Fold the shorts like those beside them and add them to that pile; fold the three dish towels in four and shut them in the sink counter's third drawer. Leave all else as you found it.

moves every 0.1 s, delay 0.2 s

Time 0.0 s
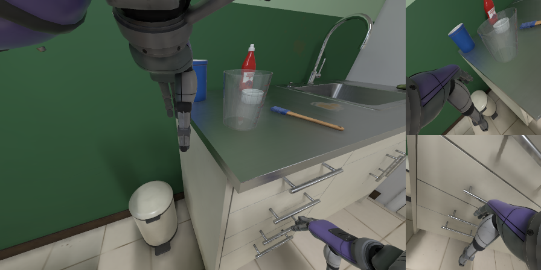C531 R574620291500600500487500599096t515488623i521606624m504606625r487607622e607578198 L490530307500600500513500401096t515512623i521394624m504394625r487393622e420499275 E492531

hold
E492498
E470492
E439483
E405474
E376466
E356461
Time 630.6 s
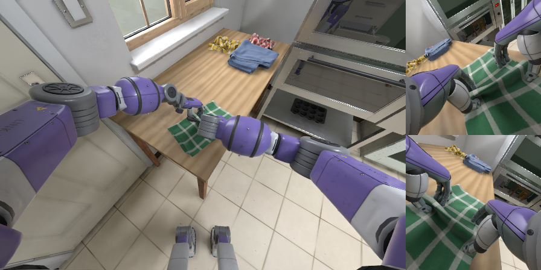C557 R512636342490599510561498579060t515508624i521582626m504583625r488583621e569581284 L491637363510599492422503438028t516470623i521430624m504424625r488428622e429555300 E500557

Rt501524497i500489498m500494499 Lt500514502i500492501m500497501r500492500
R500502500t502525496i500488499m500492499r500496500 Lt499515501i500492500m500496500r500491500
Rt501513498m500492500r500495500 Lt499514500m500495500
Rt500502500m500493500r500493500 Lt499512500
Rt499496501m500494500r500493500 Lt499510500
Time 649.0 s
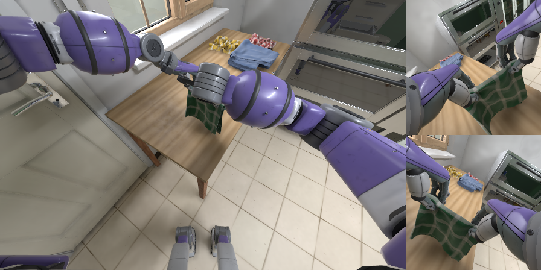C557 R512593342494599516555490583000t517545622i520560626m504558625r487553622e573564294 L490593361515599496426509433000t517456622i520441625m504442625r487447622e415522299 E500557

R502495498501488500500 L496496486500489500500e502471495
R502495499501489500500 L496495486500489499500e494485493
R501496499501488500500 L496496486500488499500e486499492
R500495498501488500500 L496495487500488500500
R501495498501489500500 L497496487500488500500
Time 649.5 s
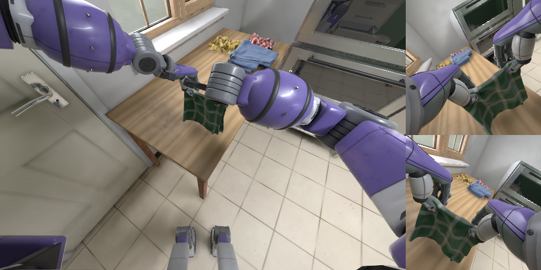C557 R513590341491598515538489592000t518545622i520560626m504558625r487553622e580562292 L488591354516599500440510421000t517456622i520441625m504442625r487447622e412511295 E500557

R502495499501489500500 L497495488501488499500
R502496499500488500500 L497495488501488499500
R501495498500488500500 L496496487501488500500
R501495498501489501500 L496496487500489500500
R501496499501488500500 L497496487500489500500
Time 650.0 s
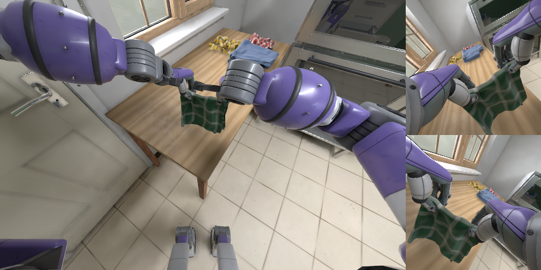C557 R514588340488598514517488598000t518545622i520560626m504558625r487553622e588559289 L486588348517598505459512409000t516456622i520441625m504442625r487447622e405516292 E500557

R502496499501488500500e514491494 L497495487501488500500
R502495498501488500500 L497495487501488500500
R502495498501489500500 L496495487500488499500
R501495499500489500500 L496496487500489500500
R500497499500493500500 L498498492500493500500
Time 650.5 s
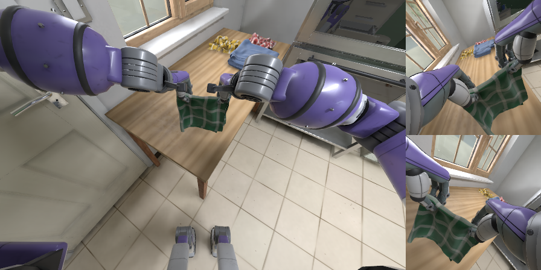C557 R514585339486598513496486599000t519545622i520560626m504557625r487553622e594556286 L485585341516598510480513403000t516456622i520441625m504442625r487447622e403517291 E500557

R500499500
hold
hold
hold
hold
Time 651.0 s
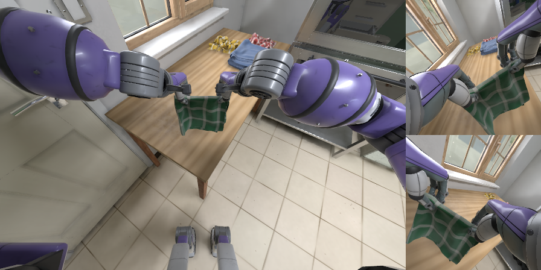C557 R514584339485598512488486598000t519545622i520560626m504557625r487553622e596555285 L484585338515598512488513402000t516456622i520441625m504442625r487447622e403517291 E500557

hold
hold
hold
hold
hold
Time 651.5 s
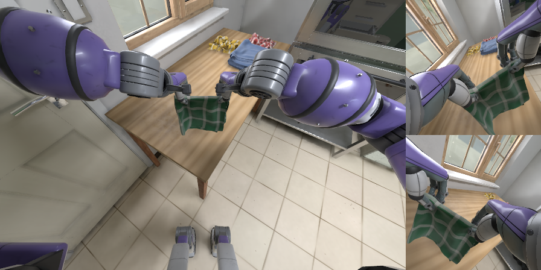C557 R514584339485598512488486598000t519545622i520560626m504557625r487553622e596555285 L484585338515598511488513402000t516456622i520441625m504442625r487447622e403517291 E500557

hold
hold
hold
hold
hold
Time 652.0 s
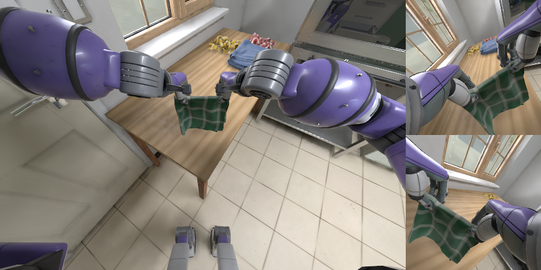C557 R514584339485598512488486598000t519545622i520560626m504557625r487553622e596555285 L484585338515598511488513402000t516456622i520441625m504442625r487447622e403517291 E500557

hold
hold
hold
hold
hold
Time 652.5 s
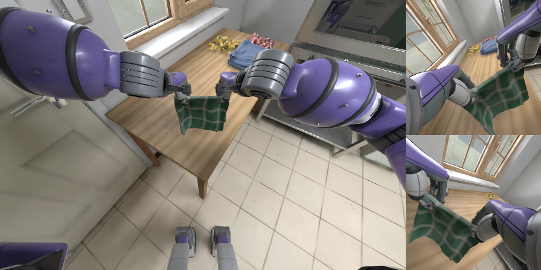C557 R514584339485598512488486598000t519545622i520560626m504557625r487553622e596555285 L484585338515598511488513402000t516456622i520441625m504442625r487447622e403517291 E500557

hold
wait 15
B499499504
B498496511
L500500500501500500500 B496493520
B494491528
